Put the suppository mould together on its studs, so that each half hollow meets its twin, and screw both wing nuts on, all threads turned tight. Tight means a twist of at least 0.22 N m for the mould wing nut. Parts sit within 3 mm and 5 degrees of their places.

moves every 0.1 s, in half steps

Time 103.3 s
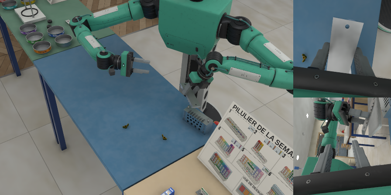C543 R506739562598500478494596472038e411743658 L555767546466594508584526548047e664726525

L576534474498452436500e458486477
L553522482495466456500
L531510491495480474500
L512502497
hold
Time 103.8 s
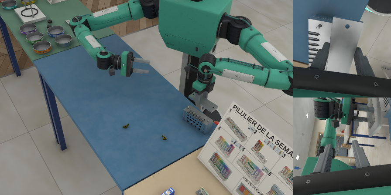C543 R506739562598500478494596472038e411743658 L567772541500600501572499569047e658724522

hold
L501498502
L497500497
L491500484499500498500
L485502469
L479504456498500499500
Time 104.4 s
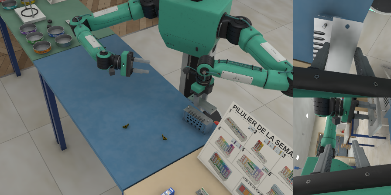C543 R506739562598500478494596472038e411743658 L565773537501600501572499569047e656725521

L479504456
L484502465498502499500
L490502480
L494506493
L498508501
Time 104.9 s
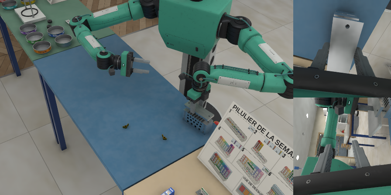C543 R506739562598500478494596472038e411743658 L561775529502600500573499569047e652726520

L501506502
L502504501
L502504501
L501506502
L501504502
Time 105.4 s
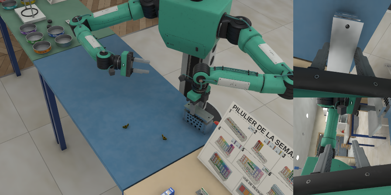C543 R506739562598500478494596472038e411743658 L561777529502600499573499569047e652727520

L501502502
hold
hold
hold
L502504499503500497500
L501508498505500494500
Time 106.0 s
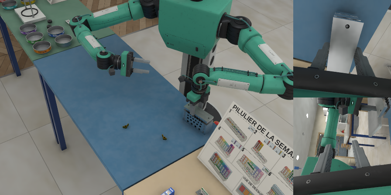C543 R506739562598500478494596472038e411743658 L561778529503600500573498569047e652727520

L500510500503500495500
L500508500
L502504501
L504502505497500503500
L504502505493500506500
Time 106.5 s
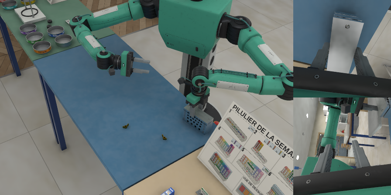C543 R506739562598500478494596472038e411743658 L561780529503600502572497569047e652728520

L503502503490500507500
L501498502
L498498501e495496497
L496498501505500494500e485490492
L497498503510500491500e476494490
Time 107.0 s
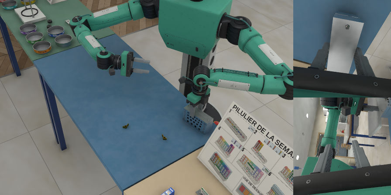C543 R506739562598500478494596472038e411743658 L561780529501600499572500569047e653727520

L499498504
L502498506
L504500505496500501500
L501500504495500504500
L501502502
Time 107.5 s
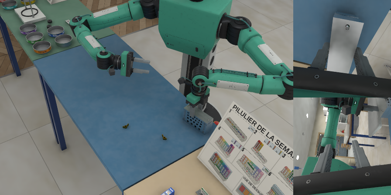C543 R506739562598500478494596472038e411743658 L561780529502600500572499569047e652727520

hold
L501502502
L501504502
hold
hold
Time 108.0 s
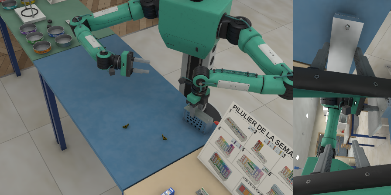C543 R506739562598500478494596472038e411743658 L561780529501600500572499569047e653727520

L493502510
L485502519
L476502526
L473502529
L475502528
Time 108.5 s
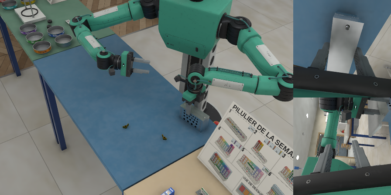C543 R506739562598500478494596472038e411743658 L557781533502600499572499569047e647728518

L478502525
L486502517
L495502510
hold
hold
Le499488498
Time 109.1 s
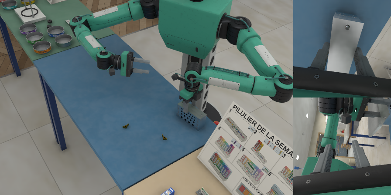C543 R506739562598500478494596472038e411743658 L554781535502600499572499569047e644728517

L500502506500502500500e499464496
Le499452496
Re499496498 Le493446498
Le493442498
L497502505e491444498
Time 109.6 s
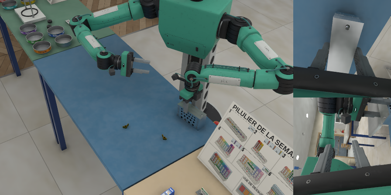C543 R506739562598500478494596472038e411743658 L554781535502600499572499569047e643715516

Le485442500
Le486438502
Le487442504
hold
hold
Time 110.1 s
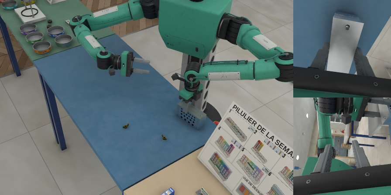C543 R506739562598500478494596472038e411742658 L554781535502600499572499569047e641701517

hold
L499502504500500500517
hold
hold
hold
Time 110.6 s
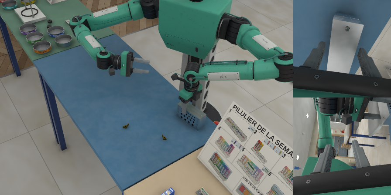C543 R506739562598500478494596472038e411742658 L554781536502600499572499569064e640701517

R504494507 L502490501500502500500
R509488516 L501474502500504500500
R520474532 L479464498501518502474
R530460554 L441462490501540502500
R536452566 L408470483500558500500e406484486
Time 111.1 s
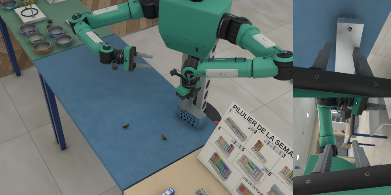C543 R510734569598500478493596472038e410740662 L548775534501600499582499557038e636699517

R537448568 L388484481502566499500e392490486
R531454557 L381498479502570499500
R523470541 L383508478501570502500
R513482523 L383512478501570502500
L385516477501570502500
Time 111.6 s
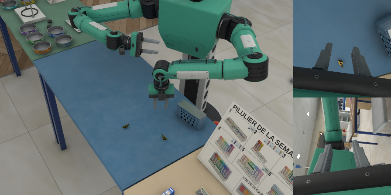C543 R517724581598500478493596472038e408735668 L517774528502600500600498496038e606701515

L383522478501570502500e389530514
L385526477501568502500e392530521
L389530478499568502500
L398536480499564502500
L420536484501552502500
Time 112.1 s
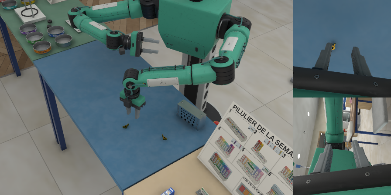C543 R517724582598500478494596472038e408735668 L485782522501600500577499437038e576710521

L453532489499536502500
L481520493499520502500
L497508497499508502500
L502500499
hold
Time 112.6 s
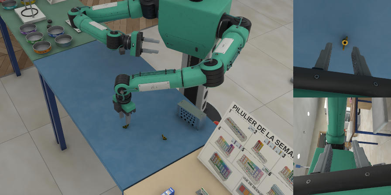C543 R517724582598500479494596472038e409735668 L478787521500600500564500423038e570715524

hold
hold
R504498501
R506498500 L506498498
R506500500
hold
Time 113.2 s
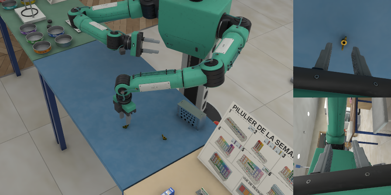C543 R517724581598500478494596472038e409735668 L479787520500600500565500424038e570715524

hold
hold
L504512499
L505528494
L505536494e494520502
L505534496e492518502
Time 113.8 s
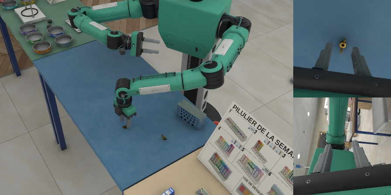C543 R517724581598500478494596472038e409735668 L479792519500600500565500424038e570718524

L504530499e497518503
L502526501e497518503
L502512501
hold
hold
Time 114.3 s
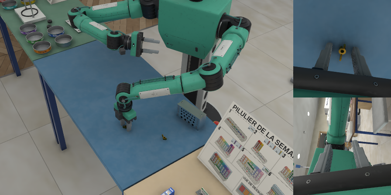C543 R517724581598500478494596472038e409735668 L479798519500600500565500424038e570720524

L502498501500500500462
hold
hold
hold
hold
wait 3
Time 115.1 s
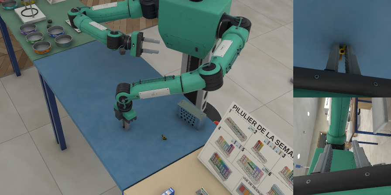C543 R517724581598500478494596472038e409735668 L479798519500600500565500424012e569720524

L510486499500496500500
L521472500500488500500
L552460499500470500500
L585454500500454500500
L608454500500444500500e603458466
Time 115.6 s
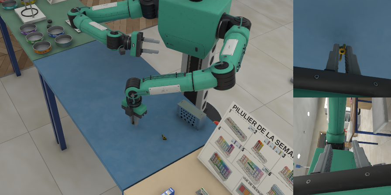C543 R517724581598500479494596472038e409735668 L493789519500600499582500443012e581715519

L615458502500440500500e609458472
R502498501 L619460501502438499500e608464479
L618462499502438499500e613468486
L620464498500436500500
L621468500499436498500
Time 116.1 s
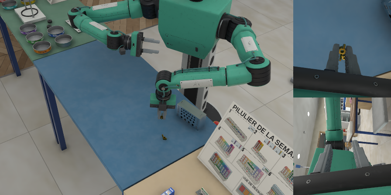C543 R517724581598500478494596472038e409735668 L524779519499600499600501498012e612704514

L621470500501438498500
L621470500502438499500e617480516
L623472499500438500500
L623476501499438498500
L617484501501442498500
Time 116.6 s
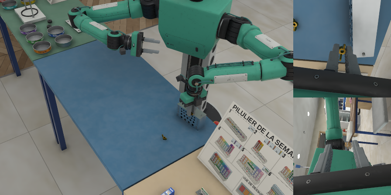C543 R517724581598500478494596472038e409735668 L557772519500600500585500553012e645701519

L606490500502446499500
L577500500500458500500
L546508501499474498500e539502518
L519508501499488498500
L504502501
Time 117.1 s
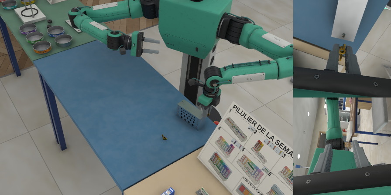C543 R517724581598500478494596472038e409735668 L571773519500600500567500574012e662703525

hold
hold
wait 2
L499498502
hold
L499498502
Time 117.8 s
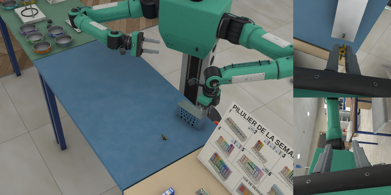C543 R517724581598500479494596472038e409735668 L571773519500600500567500574012e662703525

hold
hold
L493502510
L486504517
L482504518
L482504516
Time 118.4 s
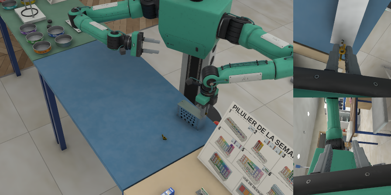C543 R517724581598500478494596472038e409735668 L568774521500600500567500574012e659702524

L488504510
L497506505
L501506502
L502506501
L501504502
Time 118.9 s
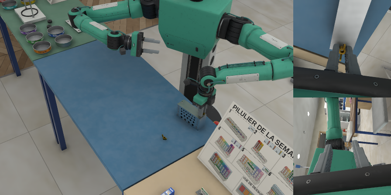C543 R517724581598500478494596472038e409735668 L567776522500600500567500574012e658703523

L501504502
L501506502
hold
L501508502
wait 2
L501504502
L501500502
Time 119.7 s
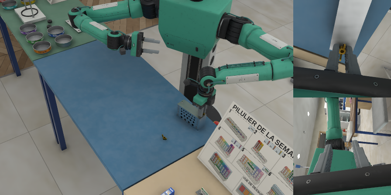C543 R517724581598500478494596472038e409735668 L567776522500600500567500574012e657703523

L500500500
hold
hold
L502500501
L503500503
L502500506
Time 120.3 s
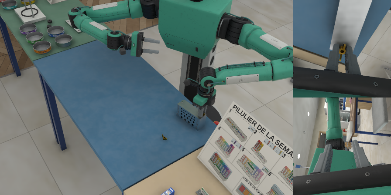C543 R517724581598500478494596472038e409735668 L567777522500600500567500574012e658703523

L499498504
L497498505
hold
L499500502
L501502502
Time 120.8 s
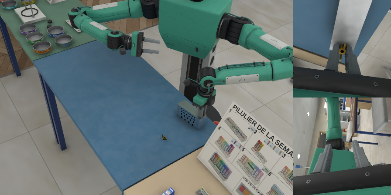C543 R517724581598500479494596472038e409735668 L567777522500600500567500574012e657703523

L501504502
hold
hold
L499500502500532500500
L499500502500568500500e493500498
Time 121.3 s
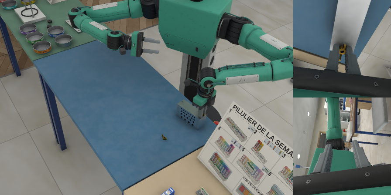C543 R517724581598500478494596472038e409735668 L567777522500600500574500568012e657704523

L499500502500594500500
L499500502500608500500e498502499
L501500502502616499500
L499500502500618500500e498500499
L499500502500618500500
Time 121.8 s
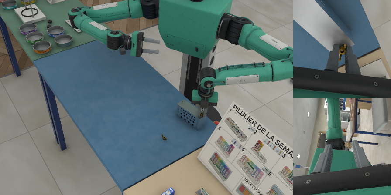C543 R517724581598500478494596472038e409735668 L567777522500600500597500475012e658704523

L499500502500618500500
L499500502500618500500e499504498
L499500502500618500500
L499500502500618500500
L499500502500616500500e493502498
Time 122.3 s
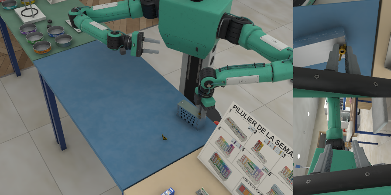C543 R517724581598500479494596472038e409735668 L567777522500600500522500402012e658706523

L499500502500618500500
L499500502500618500500
L499500502500618500500e493500498
L499498502500618500500
L499498502500618500500
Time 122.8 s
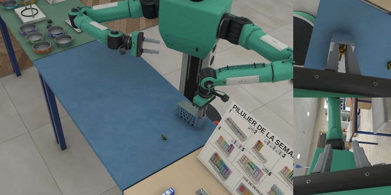C543 R517724581598500478494596472038e409735668 L567777522500600500423500436012e658706523

L499498504500618500500e499504498
L499498504500618500500
L499498504500618500500e493500498
L499498502500618500500
L501498502500618500500e498502499
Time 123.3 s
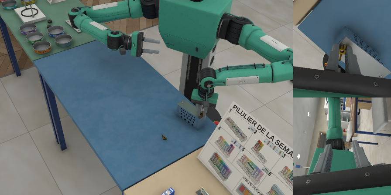C543 R517724581598500478494596472038e409735668 L567778522500600500408500540012e658707523

L501498504500618500500
L501498504500614500500e498502499
L501498502500600500500
L501498502500580500500
L501498502500546500500
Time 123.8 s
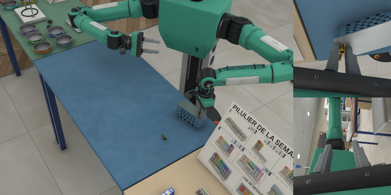C543 R517724581598500478494596472038e409735668 L567778522500600500481500598012e658708523

hold
hold
L501498502500500500500
hold
L501498502500500500529
hold
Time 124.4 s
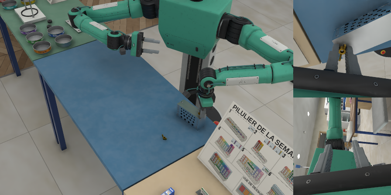C543 R517724581598500478494596472038e409735668 L567778522500600500488500599025e658708523

hold
hold
L501498502500494500500
L501498502500468500500e496492499
L501498502500436500500
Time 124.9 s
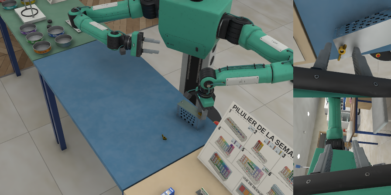C543 R517724581598500478494596472038e409735668 L567777522500600500471500596041e658707523

L501498502500408500500
L501498502500390500500e498500499
L501498502498384501500
L501498502498384501500e496496499
L501498502500384500500
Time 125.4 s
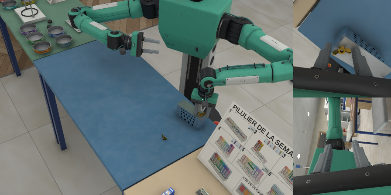C543 R517724581598500478494596472038e409735668 L567777522500600500403500524041e658707523

L501498502500382500500e498498499
L502500501500382500500
L501498502500382500500e498496499
L501498502500382500500
L501498502500382500500e496494499
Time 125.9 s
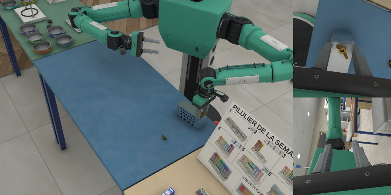C543 R517724581598500478494596472038e409735668 L567777523500600500436500423041e658706523

L502498501500382500500
L501496502500382500500
L501498502500382500500e493496498
L501500502500384500500
L501498502500384500500e496492499
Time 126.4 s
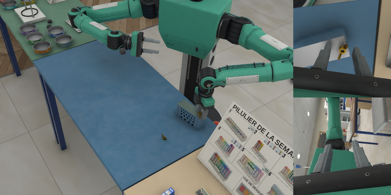C543 R517724581598500478494596472038e409735668 L567777523500600500540500409041e658705523

L501498502500382500500
L500498500498382501500
L501498502500382500500e498496499
L501498502500382500500
L501498502500384500500
